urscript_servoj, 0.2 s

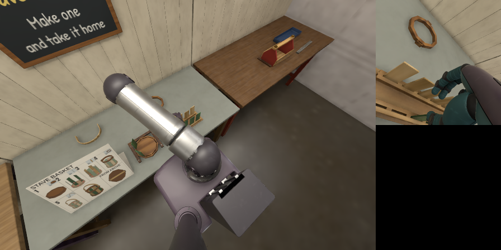R joints -16 74 -24 125 5 -50 18, 412 -112 172, -1 -24 -97, 98 -19 4, 28, tips 15 25 124, 23 68 126, 6 69 125, -10 40 66, -22 39 59. Torso joints 966. Base. Camera -6 115 1033, 37 -29 -88, -61 -79 0
servoj([-0.2777, 1.2938, -0.4271, 2.1874, 0.0804, -0.8798, 0.3180])
rq_move(180)
set_thumb([0.015, 0.025, 0.124])
set_index([0.023, 0.068, 0.126])
set_middle([0.006, 0.069, 0.125])
set_ring([-0.010, 0.040, 0.066])
set_little([-0.022, 0.039, 0.059])
set_torso([0.966])
set_base([0.000, 0.000, 0.0000])

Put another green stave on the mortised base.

servoj([-0.1382, 1.3497, -0.5221, 2.1311, -0.1608, -0.9566, 0.2783])
rq_move(181)
set_thumb([0.014, 0.026, 0.124])
set_index([0.023, 0.068, 0.125])
set_middle([0.006, 0.068, 0.125])
set_little([-0.021, 0.039, 0.060])
set_base([0.000, 0.000, -0.0007])
